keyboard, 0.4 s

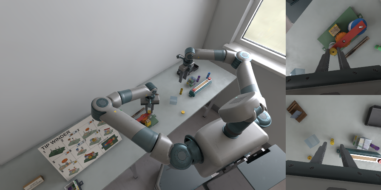R 330 905 911, 0 100 0, 78 0 63, 48. L 41 973 635, 0 100 0, -100 0 -8, 26. Base. Camera 1077, -1 77 63, 100 1 0

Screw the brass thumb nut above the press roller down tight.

L> e30 x8
